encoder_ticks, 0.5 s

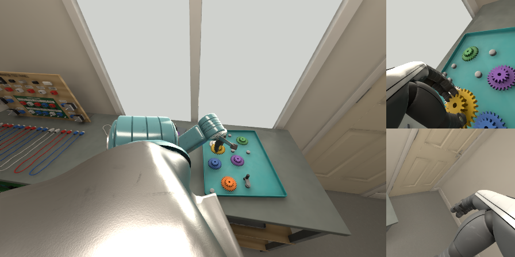R joints 120 26 -61 98 80 -114 66, 459 -111 506, 0 0 -100, 100 0 0, 96, tips 15 -12 123, 21 106 124, 4 106 125. L joints -8 26 21 142 8 -103 41, 335 419 109, 0 0 -100, -72 -70 0, 31, tips 15 -23 124, 24 -68 125, 6 -70 125. Torso joints 313. Base. Head 71 42. Camera 93 79 576, 24 71 -66, 95 -32 0
3418,2344,1352,3158,2959,754,2803,96,15,-12,123,21,106,124,4,106,125,1953,2339,2291,3662,2144,876,2513,31,15,-23,124,24,-68,125,6,-70,125,313,0,0,2048,2858,2522

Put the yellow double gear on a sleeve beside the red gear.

3418,2344,1351,3157,2959,754,2803,96,15,-12,123,21,106,124,4,106,125,1804,2302,2642,3618,2297,952,2429,16,16,-38,121,23,-61,124,6,-62,123,313,0,0,2048,2858,2522
